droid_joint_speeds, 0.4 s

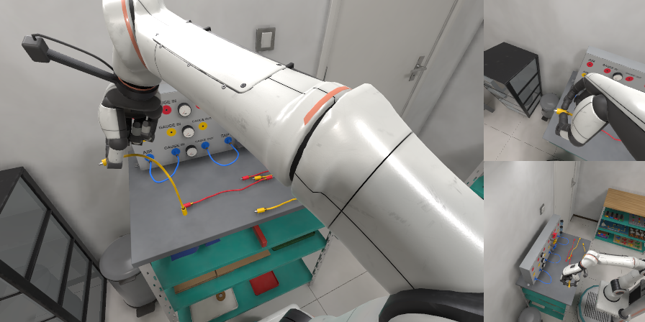R joints -18 -17 100 -12 76 3, 469 222 284, -16 37 -92, 99 3 -16, 0, tips 25 50 155, 28 77 157, 9 64 89, -14 61 79, -31 59 72. Torso joints 357. Base. Head -23 38. Camera 19 122 586, 72 -31 -62, -40 -92 0

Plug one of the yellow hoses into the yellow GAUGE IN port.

[-0.41, -0.01, -0.09, -1.01, 0.22, 1.39, 1.00, 0.003, 0.002, -0.001, 0.000, 0.000, 0.000, 0.000, 0.000, 0.000, 0.000, 0.000, 0.000, 0.000, 0.000, 0.000, 0.000, 0.000, 0.000, 0.000, 0.00, 0.00]
